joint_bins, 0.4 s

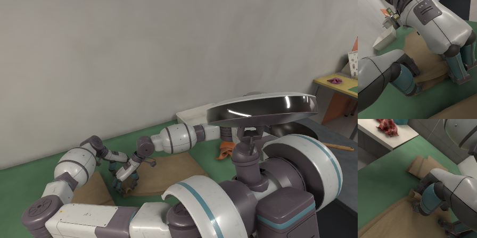R joints 99 19 -91 93 83 -48 -18, 642 197 22, 1 0 -100, 3 100 0, 32, tips 22 35 151, 30 85 153, 6 90 153. L joints 92 45 -75 80 108 -67 -67, 761 191 22, -1 -1 -100, 4 100 -1, 32, tips 23 -35 151, 30 -85 153, 6 -91 153. Torso joints 439. Base. Camera -189 421 962, 72 -45 -53, -52 -86 3

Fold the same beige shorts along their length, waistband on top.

128 129 128 129 128 128 128 10 127 127 129 128 126 128 128 123 128 128 127 128 128 127 129 129 21 127 130 130 128 129 129 128 132 129 128 128 128 128
